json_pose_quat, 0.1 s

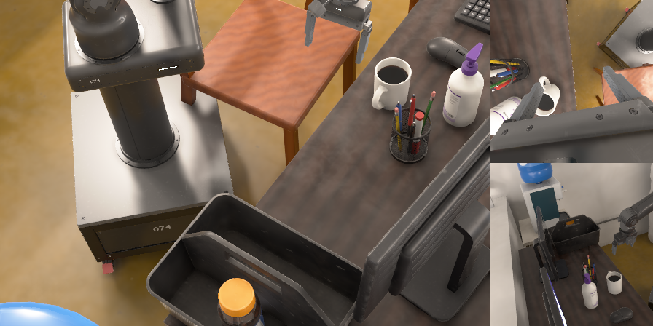R 345 497 194, 23 -20 -95, -60 -80 3, 106. Camera 1439 243 1467, -55 2 -83, 16 98 -9
{"arm": {"position": [0.345, 0.497, 0.194], "rotation": [0.062, 0.939, -0.309, 0.141], "gripper": 0.106}}

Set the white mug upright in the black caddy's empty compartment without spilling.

{"arm": {"position": [0.340, 0.516, 0.190], "rotation": [0.051, 0.958, -0.230, 0.161], "gripper": 0.103}}
